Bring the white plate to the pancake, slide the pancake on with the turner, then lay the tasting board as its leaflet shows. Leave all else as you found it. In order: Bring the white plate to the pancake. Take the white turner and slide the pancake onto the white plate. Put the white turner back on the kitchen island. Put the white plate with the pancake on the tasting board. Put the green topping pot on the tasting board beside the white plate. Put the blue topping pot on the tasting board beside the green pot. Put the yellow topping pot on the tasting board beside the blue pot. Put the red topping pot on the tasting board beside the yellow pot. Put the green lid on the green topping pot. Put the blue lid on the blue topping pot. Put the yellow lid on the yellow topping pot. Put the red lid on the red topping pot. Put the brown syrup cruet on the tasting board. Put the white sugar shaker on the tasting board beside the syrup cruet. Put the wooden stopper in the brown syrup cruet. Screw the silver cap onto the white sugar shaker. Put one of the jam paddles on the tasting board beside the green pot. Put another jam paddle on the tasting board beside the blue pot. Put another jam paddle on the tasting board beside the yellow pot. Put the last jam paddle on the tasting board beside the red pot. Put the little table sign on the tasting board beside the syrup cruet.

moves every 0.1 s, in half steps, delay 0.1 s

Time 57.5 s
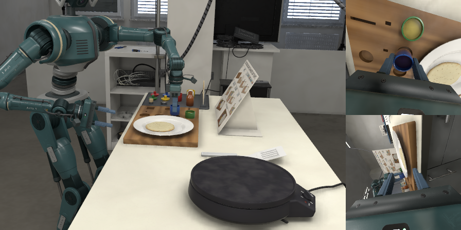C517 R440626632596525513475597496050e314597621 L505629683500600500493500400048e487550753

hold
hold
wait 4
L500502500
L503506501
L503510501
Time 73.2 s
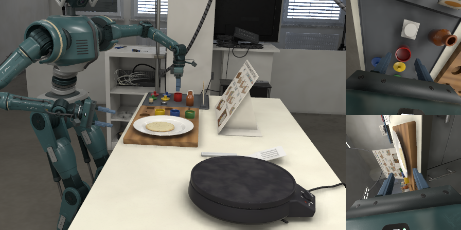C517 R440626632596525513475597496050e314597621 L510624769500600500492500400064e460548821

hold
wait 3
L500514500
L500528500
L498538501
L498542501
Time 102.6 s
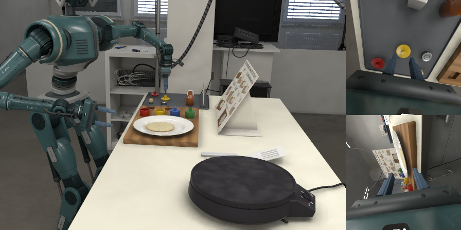C517 R440626632596525513475597496050e314596621 L493625770500600500492500400033e449550829

hold
L499500498
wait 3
L500514500
L500530500
L499540498
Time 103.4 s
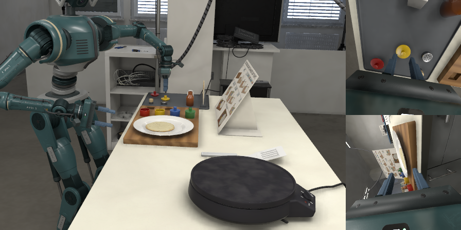C517 R440626632596525513475597496050e314596621 L493627770500600500492500400033e450550828

L497544499
L498536501
L500524500
L500512500
hold
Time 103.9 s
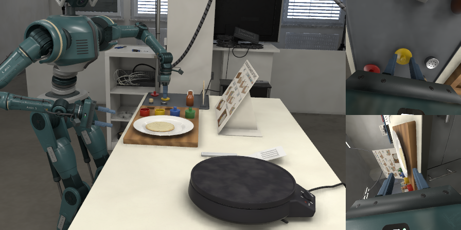C517 R440626632596525513475597496050e314596621 L493636770500600500492500400033e452551827

hold
L500500500500500500467
hold
hold
hold
hold
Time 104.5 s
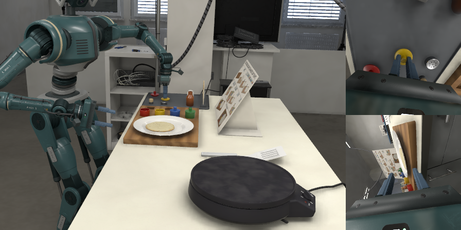C517 R440626632596525513475597496050e314596621 L493636770500600500492500400015e453551826

hold
L500496500
L500482500
L500462496
L499444481
Re499500498 L498434460e514484492
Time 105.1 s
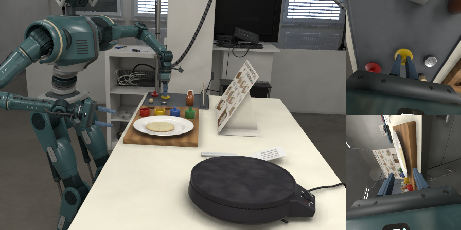C517 R440626632596525513475597496050e314596621 L493632769500600500492500400014e451551827

L497448432
L495472411
L492490399
L493496396
L495498396
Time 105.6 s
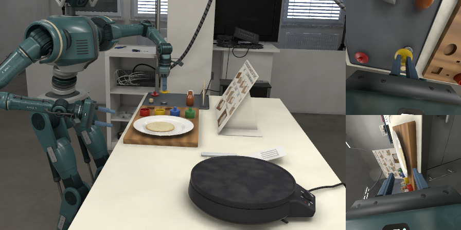C517 R440626632596525513475597496050e314597620 L491621750500600501492501400014e464546817

L496500398e561486418
L495500396e556488407
L495500396e548494408
L493500396e540502405
L493498396e532500406
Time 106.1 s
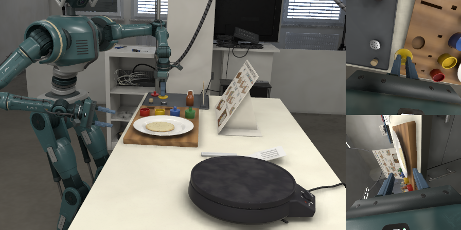C517 R440626632596525513475597496050e314597620 L490621724500600501492501400014e481544792

L494500398e524500403
L496498398
L495500405
L496500417
L497506441
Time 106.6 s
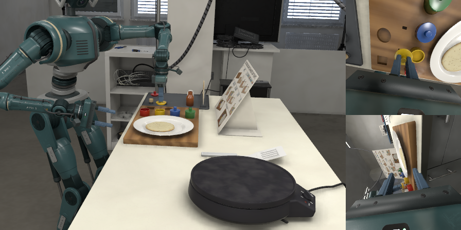C517 R440626632596525513475597496050e314597620 L488621693500600501492501400014e487545765

L499510466
L501508487
L501502497
hold
hold
hold
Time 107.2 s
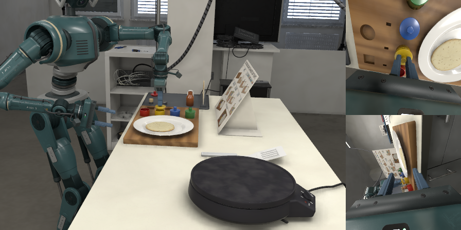C517 R440626632596525513475597496050e314597620 L487622684500600500492500400014e487546757

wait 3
L500502500
L498506501498498501500
L497510499
L500512500
L500512500
L500512500
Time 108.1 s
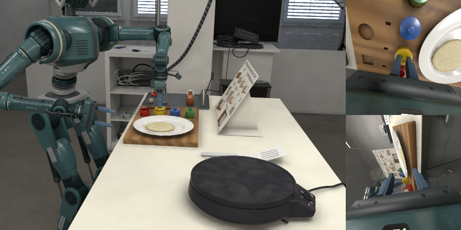C517 R440626632596525513475597496050e314597620 L487625684500600499493499400014e487548757

L500510500
L500510500
L500508500
hold
L500504500
hold
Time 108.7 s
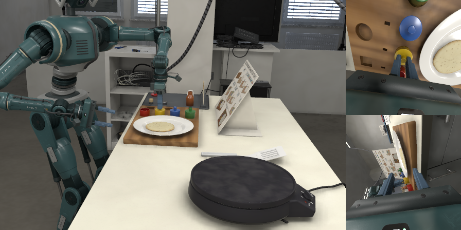C517 R440626632596525513475597496050e314597620 L487627684500600499493499400014e487549756

hold
L500500500
hold
hold
hold
L500500500500500500510
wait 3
L500494500
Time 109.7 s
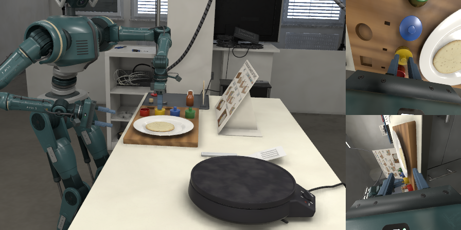C517 R440626632596525513475597496050e314597620 L487627684500600499493499400024e487549756

L500480500
L498462505
L497446519
L496446541
L494468572
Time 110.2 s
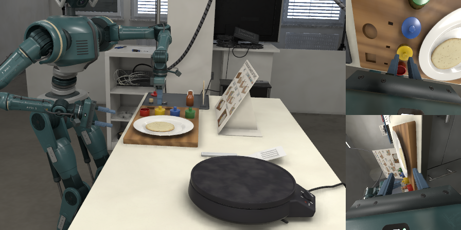C517 R440626632596525513475597496050e314597620 L487619685500600499493499400024e487545759

L491490593
L490500600
L489502598500500500509
L488500601e469498598
L488500601e462494594
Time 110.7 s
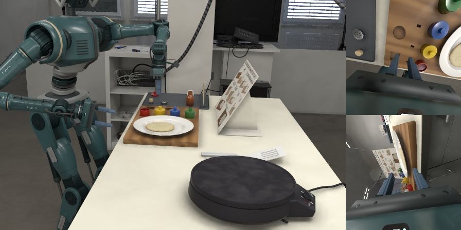C517 R440626632596525513475597496050e314597620 L485615710500600499493499400025e484543784

L490502600e453502596
L490502600
L490500600
L490502600
L489502598503500501500
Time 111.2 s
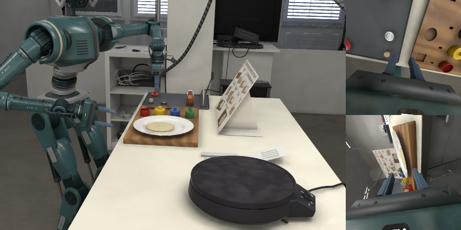C517 R440626632596525513475597496050e314597620 L482615735500600498493499400033e469544812

L489500598
L490500600
L490500600
L490500600
L490502600
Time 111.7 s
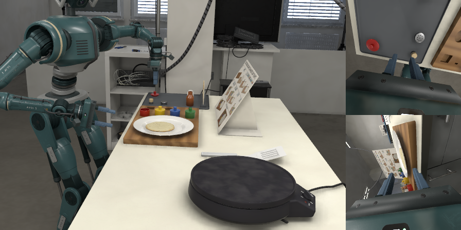C517 R440626632596525513475597496050e314597620 L479615765500600499493499400033e443551832

L490502600e399528527
L490512589e414526517
L493534566e441512510
L498548542e471504504
L500544520
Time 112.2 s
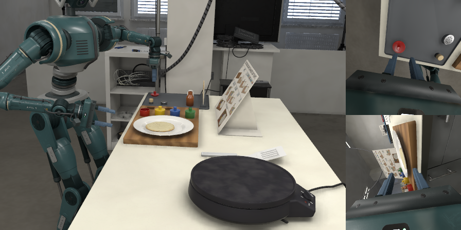C517 R440626632596525513475597496050e314597620 L477618790500600499493499400033e419557839

L500530504
L499514498
hold
hold
hold
hold
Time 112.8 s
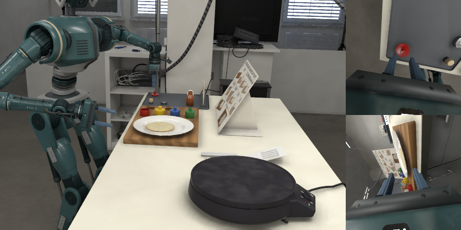C517 R440626632596525513475597496050e314597620 L476625792500600500493500400033e418557839

hold
L503514501
L503530501
L502540504
L502542504500502500500
L503532501
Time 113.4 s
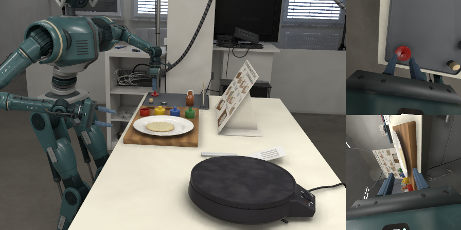C517 R440626632596525513475597496050e314597620 L477632793500600500493500400033e420556839

L500524500500500500500
hold
L500502500
hold
L500500500500500500467
hold
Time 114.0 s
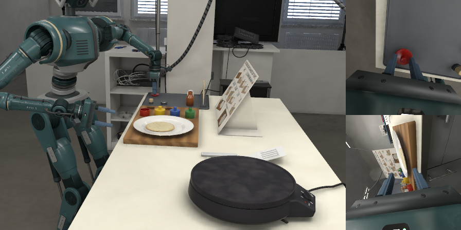C517 R440626632596525513475597496050e314597620 L477636793500600500492500400033e422555838

hold
hold
hold
hold
L500490500
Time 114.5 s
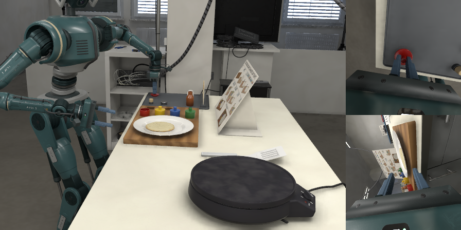C517 R440626632596525513475597496050e314597620 L477636793500600500492500400014e422555838

L502474499
L500454489
L496436471
L497440447
L495460422
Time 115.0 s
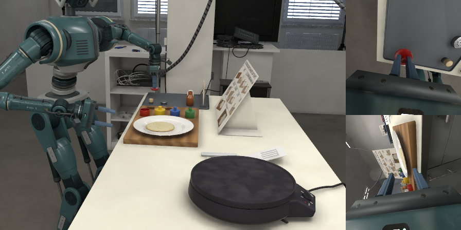C517 R440626632596525513475597496050e314597620 L477625788500600500493500400014e421555839

L495480405
L492492399
L491498397
L494500398
Re498500501 L493500395e608476433
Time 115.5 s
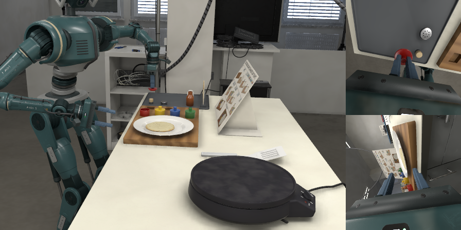C517 R440626632596525513475597496050e314597620 L475621762500600500492500400014e444551832

L491500397
L494498398
L494500398
L495500396
L492500399e563488393
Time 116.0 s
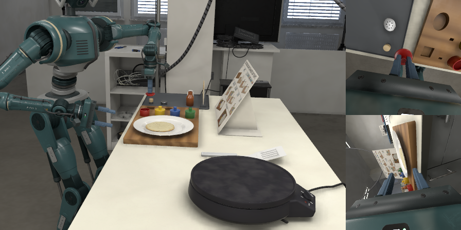C517 R440626632596525513475597496050e314597621 L473621736500600500492500400014e472546809

L492500399
L494500398
L494500398
L494498398
L494500403
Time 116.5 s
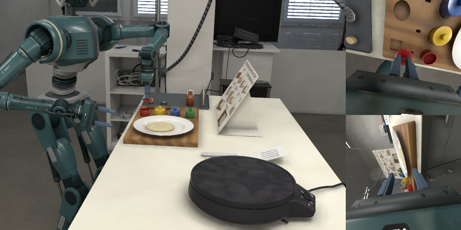C517 R440626632596525513475597496050e314597621 L470621704499600500493500400014e485545778

L495500411
L495502431e500500428
L498508453
L500508478
L500504494
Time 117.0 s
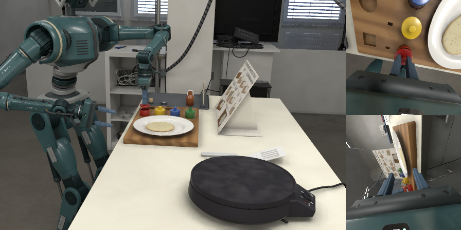C517 R440626632596525513475597496050e314597621 L469622685500600500493500400014e487546757

hold
L500500500
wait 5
L500502500
L500506500
L500510500
L503512501
